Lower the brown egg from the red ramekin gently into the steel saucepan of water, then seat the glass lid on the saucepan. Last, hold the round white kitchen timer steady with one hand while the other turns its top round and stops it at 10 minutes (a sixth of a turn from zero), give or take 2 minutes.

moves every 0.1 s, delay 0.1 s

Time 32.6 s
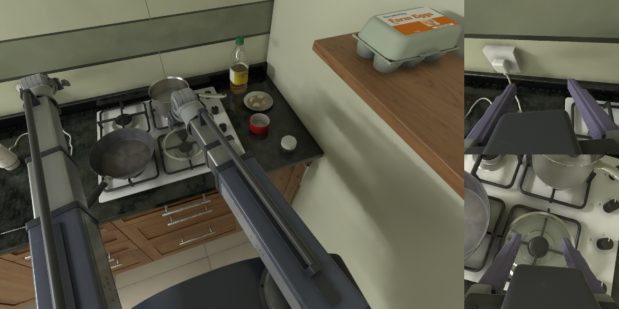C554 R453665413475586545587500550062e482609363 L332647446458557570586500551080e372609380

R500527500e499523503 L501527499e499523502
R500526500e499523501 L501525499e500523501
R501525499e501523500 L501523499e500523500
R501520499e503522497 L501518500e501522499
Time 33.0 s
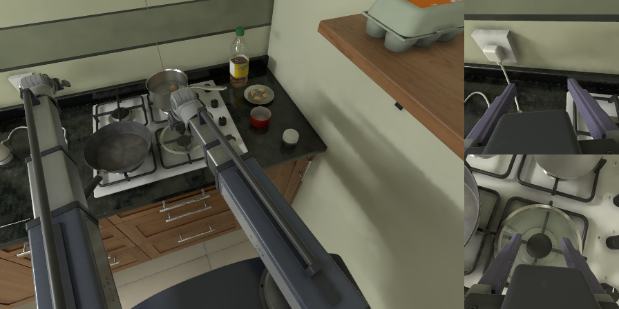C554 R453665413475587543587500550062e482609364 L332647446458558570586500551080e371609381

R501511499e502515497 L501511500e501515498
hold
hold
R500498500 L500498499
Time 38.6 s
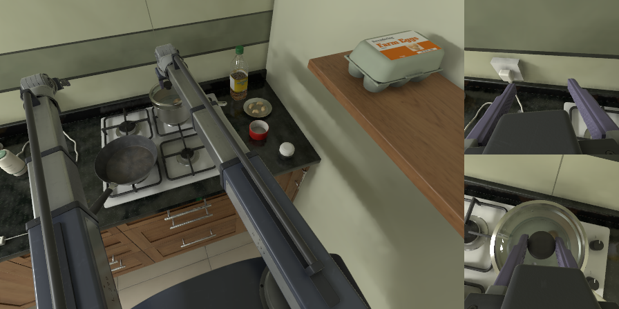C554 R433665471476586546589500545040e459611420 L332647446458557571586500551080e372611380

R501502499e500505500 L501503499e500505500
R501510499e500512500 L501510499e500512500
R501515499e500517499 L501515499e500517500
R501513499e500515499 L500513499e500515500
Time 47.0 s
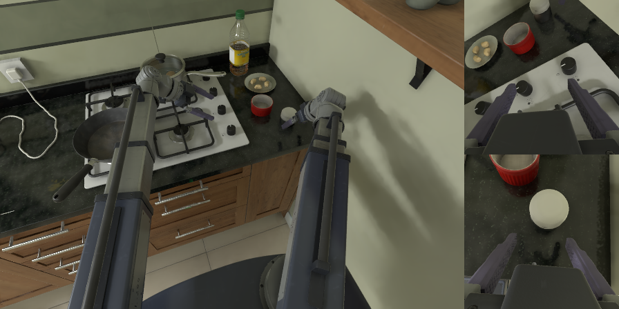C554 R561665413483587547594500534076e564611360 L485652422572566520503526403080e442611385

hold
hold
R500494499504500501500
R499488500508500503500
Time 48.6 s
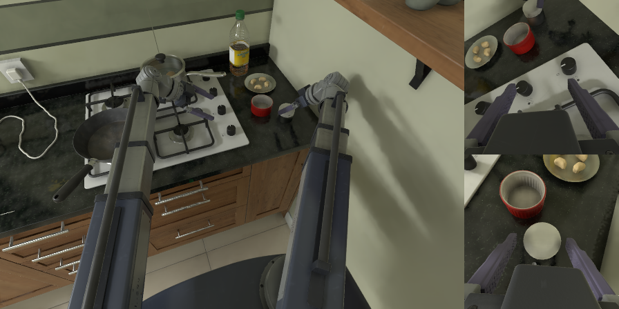C554 R557662431465582545580500560076e571611378 L485652422572566520503525403080e442611385

R500506498
hold
hold
hold
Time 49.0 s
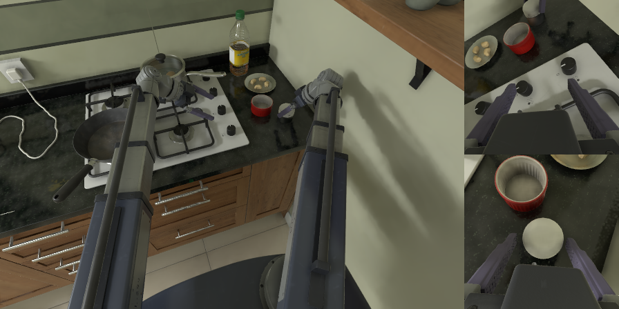C554 R557665431470586540580500560076e569611382 L485652422572566520503525403080e442611385

hold
R499499500
hold
R499499500
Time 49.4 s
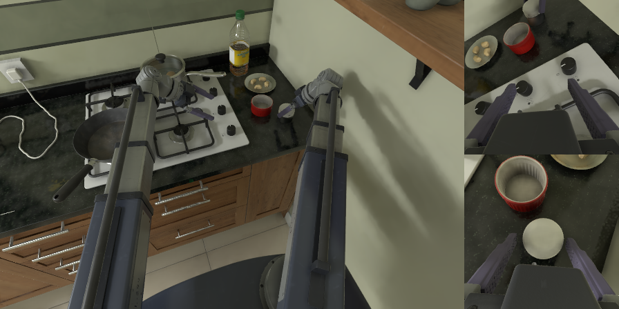C554 R557665431470587540580500560076e568611382 L485652422572566520503525403080e442611385

hold
hold
R499498502
R498498504
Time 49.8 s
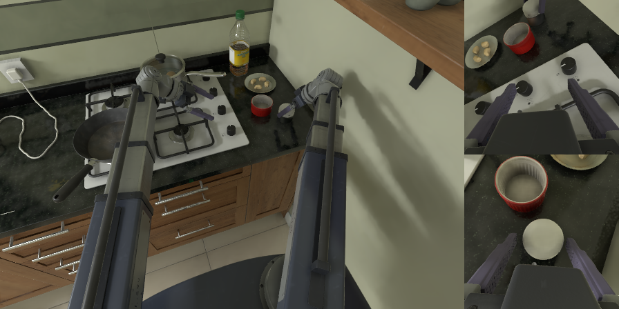C554 R557665431470587540580500560076e568611382 L485652422572566520503525403080e442611385

hold
hold
hold
R500499500500500500460
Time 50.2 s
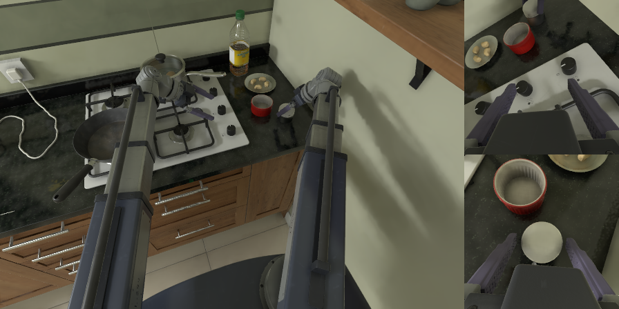C554 R556665433470586540580500560076e568611383 L485652422572566520503525403080e442611385

R500499500500500500460
R500499499500500500460
hold
R499499499500500500460
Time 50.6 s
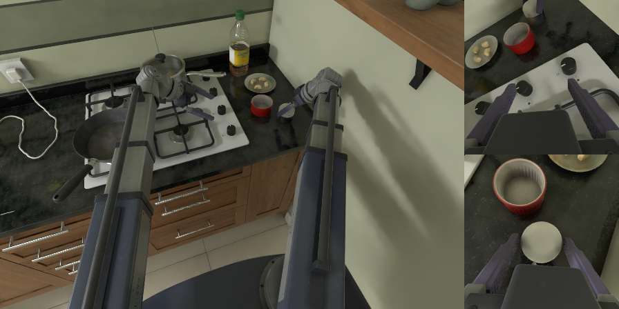C554 R557665433470586540580500560064e568611383 L485652422572566520503525403080e442611385

R499499500500500500460
R499498500500500500490
R499494498503500503490 L502498499
R499487496507500506490 L504498499500501500500
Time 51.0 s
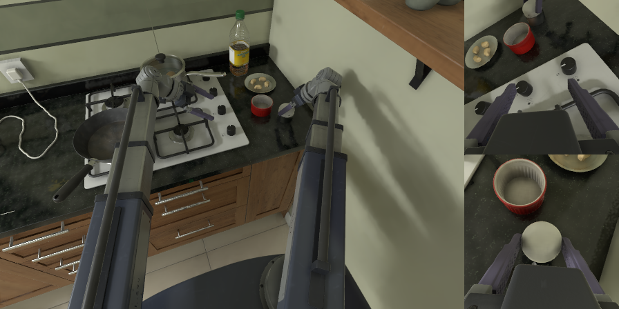C554 R556665433469586540580500560060e568611383 L485652422572566520503525403080e442611385

R498479493512500509500 L508498497
R496472491515498511500 L510499497500501500500
R488472490515492510500 L511499497500501500500
R480477489513486507500 L511499497500501500500
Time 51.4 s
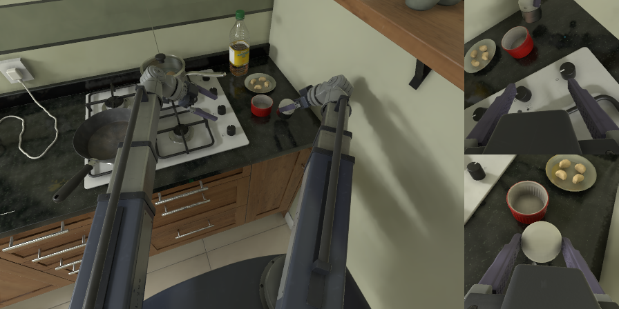C554 R555656430457573554578500562060e572611374 L489652422573566519502525403080e444611385

R474483490510482504500 L511499497
R472487491508480502500 L511499498500501500500
R471488490507479502500 L510499498
R471489490507479502500 L509499498
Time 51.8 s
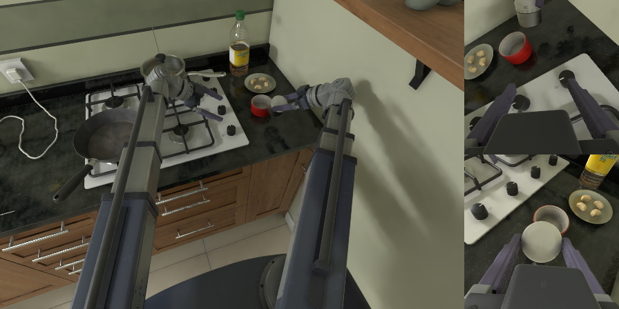C554 R544650426440563549559494580060e573611371 L494652421573566518501525403080e448611385

R472490489507479501500 L509498497
R472490489508479501500 L510498497500501500500
R473491489508480501500 L510499498
R473491489507480501500 L510499498
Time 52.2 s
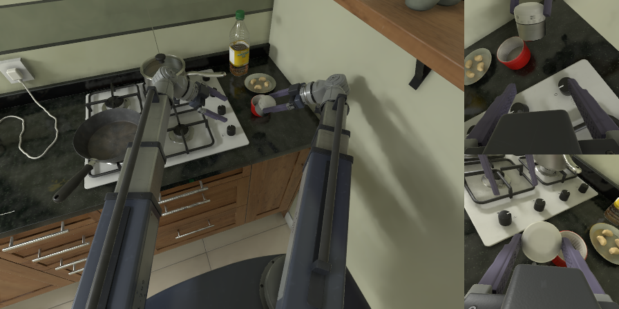C554 R533647422426557535533485593060e571611375 L498652420573566517500525403080e452611384

R473492489507479501500 L512499497
R475493489507480501500 L517498497500501500500
R482494492505486501500 L531498498
R489495495503492501500 L542498499
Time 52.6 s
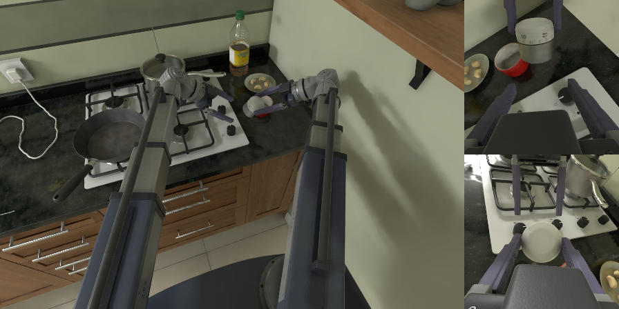C554 R522644417417553518505476597060e567611381 L505652419573566516499525403080e457611384

L540499499
R499498499500499500500 L530498499
L515498499
L505498499
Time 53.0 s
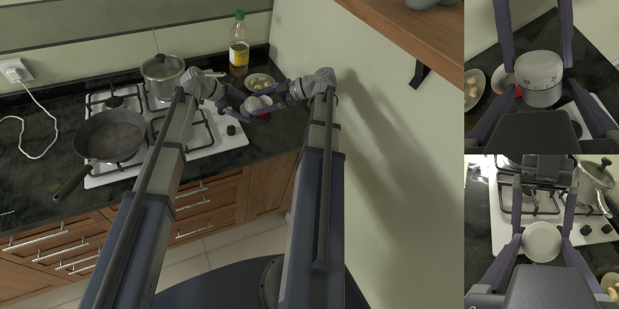C554 R520644417416552515501475597060e566611383 L520652419573566516499525403080e470611384

R499498499
hold
hold
hold
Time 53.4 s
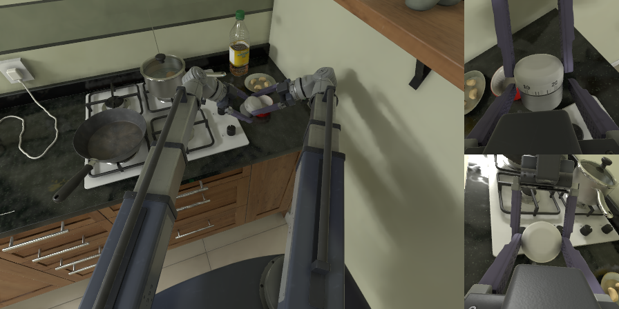C554 R520644417416552515501475597060e566611383 L520652419573566516499525403080e471611384

hold
L498498499
hold
hold
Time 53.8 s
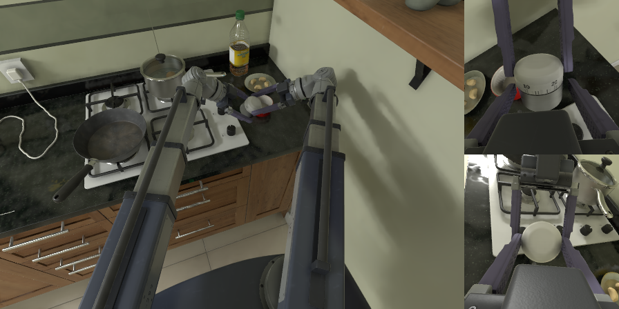C554 R520644417416552515501475597060e566611383 L520652419573566516499525403080e471611384

hold
L499499500500500500460
L499499500500500500460
L499499499500500500460
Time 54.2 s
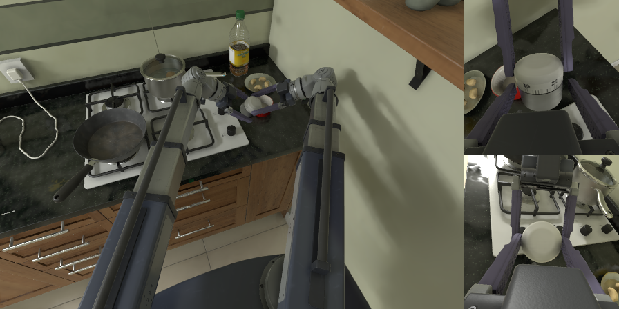C554 R520644417416552515501475597060e566611383 L520652419573566516499525403080e471611384

hold
L500498499500500500460
L500498499501500500460
L500498499500500500490
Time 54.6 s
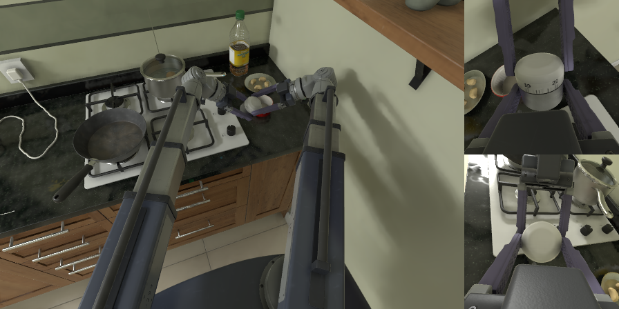C554 R520644417416552514501475597060e566611383 L520652419573566516499525403061e471611384

L499499499500500500490
R499498499499502500500 L499498499500500500490
R499498499498505501500 L500498499
R499497499495509502500 L500497499500500499500
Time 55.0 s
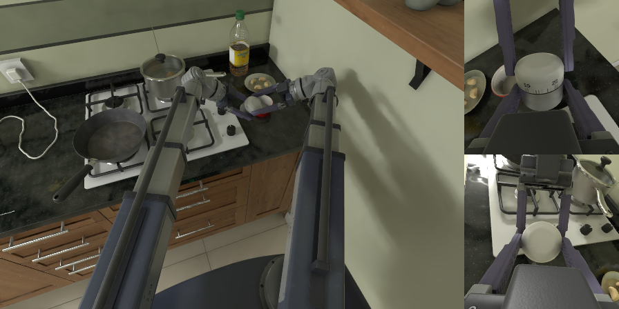C554 R520644417416552516503476597060e566611383 L520652419573566517499525403061e471611384

R499497500493512503500
R499497500492515503500 L500497499500500499500
R499497500492516503500 L500497499500500499500
R499497500492515504500
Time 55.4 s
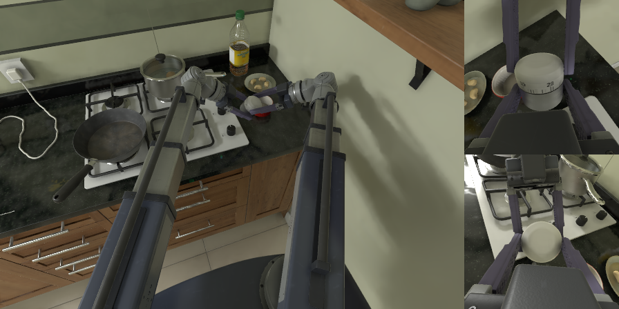C554 R520643417418551526522486597060e565611377 L520652419574565516499525403061e470611384

R499498500492515504500
R499498500492516504500
R499498500492516504500
R499499500492515504500
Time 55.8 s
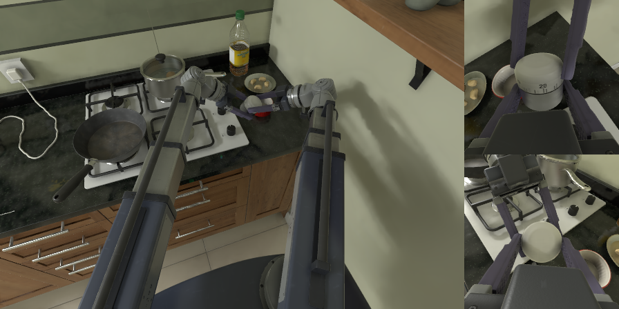C554 R521643417423551538544499590060e562611370 L520651419575565516500524403061e470611384

R499499500492515504500
R500499500492516505500
R500499500492516505500 L500500499
R500500500493515505500 L500500499501500501500
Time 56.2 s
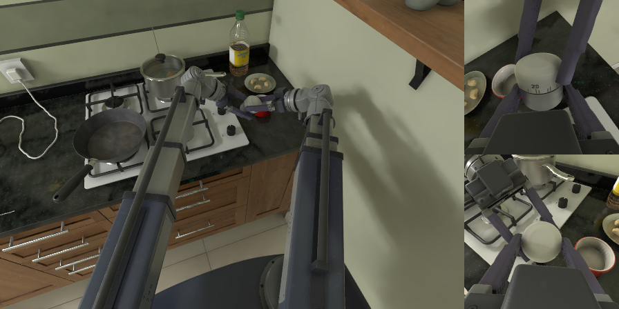C554 R521643417430551550563512577060e559611363 L520652419574565516500524403061e470611384

R499500500493515505500 L499500499
R499500500493514505500 L499500499501500501500
R499500500495511504500 L499500499
R500500500497506502500 L500500499
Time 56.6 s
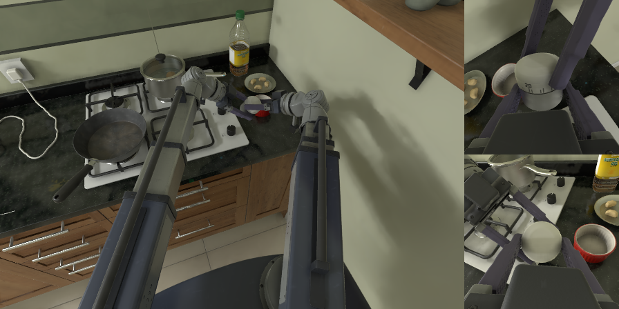C554 R521643417438552558576524560060e554611357 L520652419573566517500525403061e471611384

R500499500499503501500
hold
hold
L499499499500500500519
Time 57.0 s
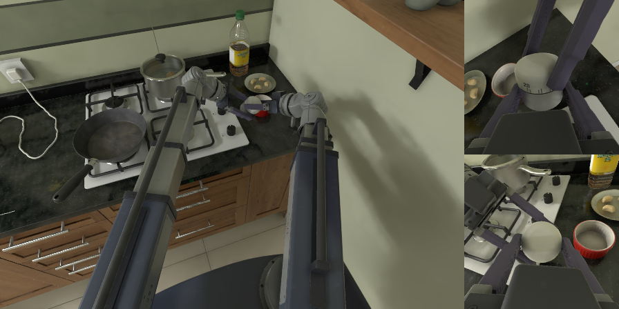C554 R521644417439552560578527556060e553611355 L520652419573566517499525403061e471611384

hold
hold
hold
R499499499 L500499499
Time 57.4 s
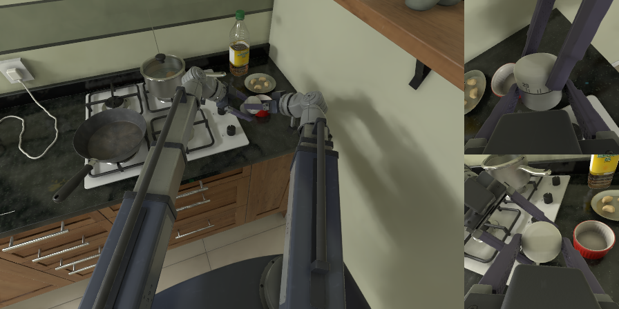C554 R521644418439552560578526556060e553611355 L520652419573566517499525403071e471611384

hold
L498499500
L490499500
L480499499
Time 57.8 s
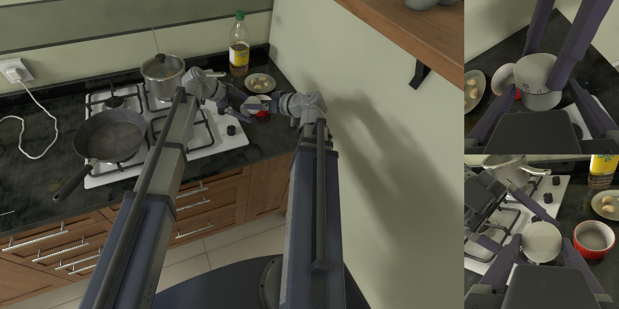C554 R521644418440552560578526556060e553611355 L519652419573566517499525403080e471611384

R501500500500502500500 L468499499
R505502502499505499500 L462499500
R513507505497512496500 L467499501
R520511508496518494500 L477499501
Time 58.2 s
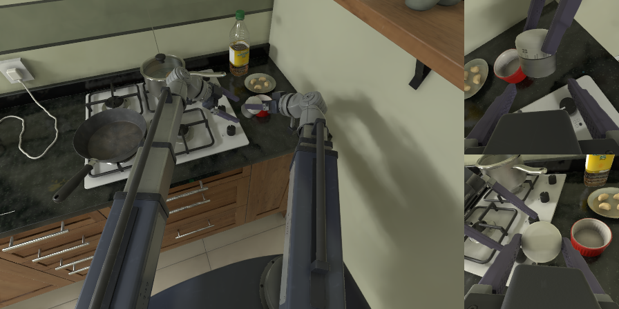C554 R523645418443554562582526552060e553611355 L506652419573566517499525403080e461611383

R524512509496522493500 L484499500
R526511509496522493500 L487499501
R526510509496523493500 L488499501
R526509508496522493500 L489499501
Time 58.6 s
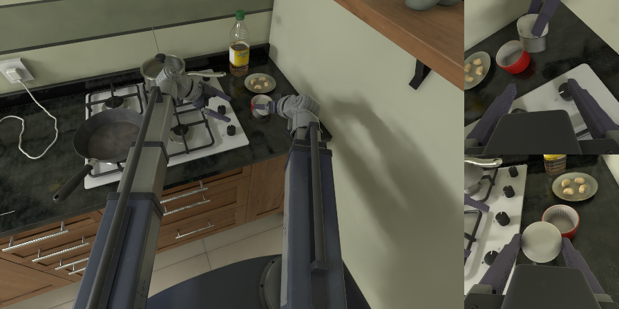C554 R533650422470563572596519522060e548611353 L500652420573566517499525403080e454611384

R526507508497522493500 L488499501
R526505508497523493500 L488499501
R525504508497523493500 L488499501
R525503509496522493500 L488499501
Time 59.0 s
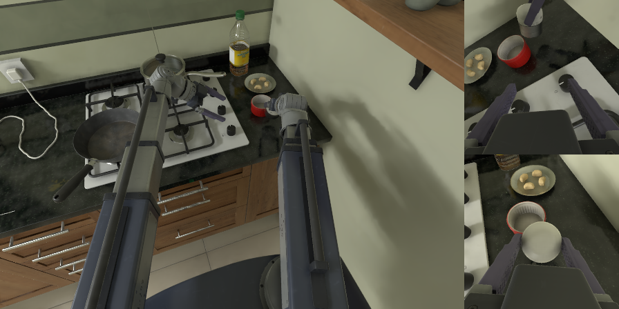C554 R544654426502568573599510489060e542611355 L495652421573566517499525403080e450611385

R525507510494520495500 L486499502
R524512510490518497500 L484499502500499500500
R518518509486511501500 L484499502500498500500
R511521508485504504500 L486499502500497500500
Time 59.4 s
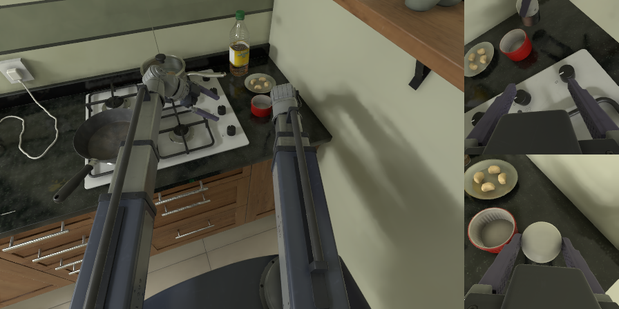C554 R554658430525575561592501462060e538611365 L489652421573566517500525403080e446611386

R507518506486501505500 L489499501
R503512503490500505500 L492499500500498500500
R501505501495500503500 L495499500
hold
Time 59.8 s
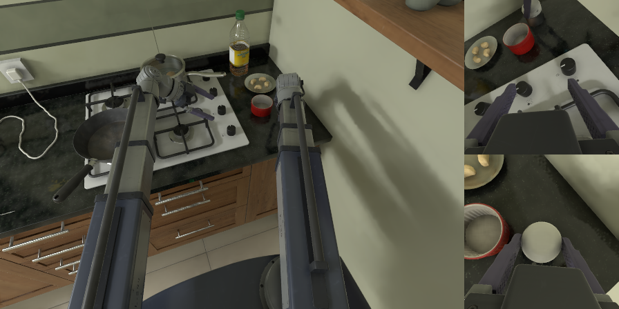C554 R557665433520586547592500460060e542611378 L485652422572566520503525403080e442611385

hold
hold
hold
hold
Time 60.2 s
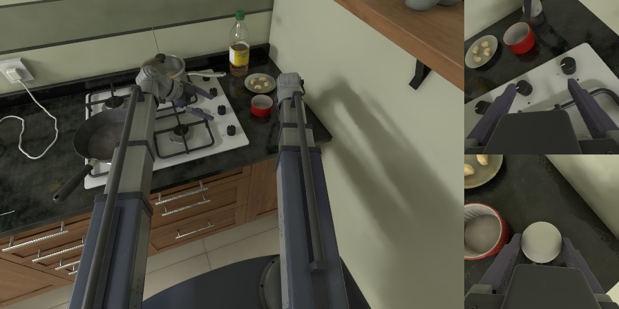C554 R557665433520586546592500460060e543611379 L485652422572566520503525403080e441611385

L501499499
hold
hold
hold
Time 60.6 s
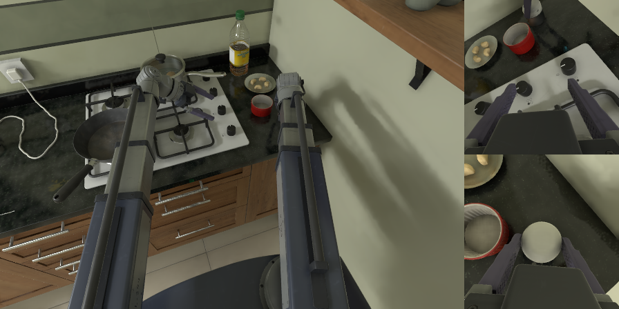C554 R557665433520586546592500460060e543611379 L485652422572566520503525403080e442611385

R500500499499500500515
hold
hold
hold
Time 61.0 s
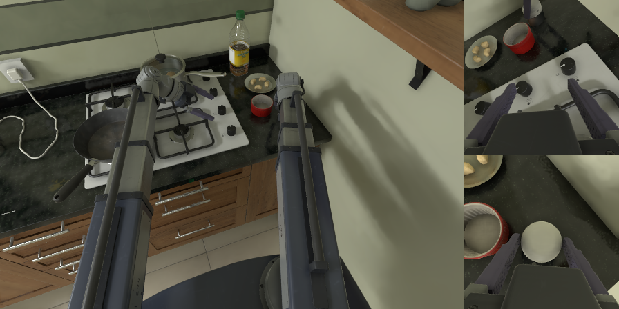C554 R557665433520587546592500460070e543611379 L485652422572566520503525403080e442611385

R499499500
hold
hold
hold
